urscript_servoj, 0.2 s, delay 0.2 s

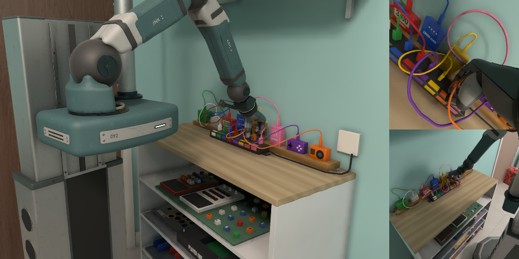R joints -84 51 99 -9 5, 108 623 36, -4 6 -100, 17 98 5, 4, tips 18 33 107, 19 59 108, 7 44 67. Torso joints 712. Base. Camera 743 -430 376, -65 73 -24, 75 67 1
servoj([-1.4656, 0.8831, 1.7216, -0.1636, 0.0821])
rq_move(244)
set_thumb([0.018, 0.033, 0.107])
set_index([0.019, 0.059, 0.108])
set_middle([0.007, 0.044, 0.067])
set_torso([0.712])
set_base([0.000, 0.000, 0.0000])

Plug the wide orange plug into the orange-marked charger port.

servoj([-1.4671, 0.8976, 1.7054, -0.1546, 0.0597])
rq_move(255)
set_thumb([0.019, 0.047, 0.100])
set_index([0.021, 0.045, 0.101])
set_middle([0.007, 0.045, 0.063])
set_base([0.000, 0.000, 0.0002])
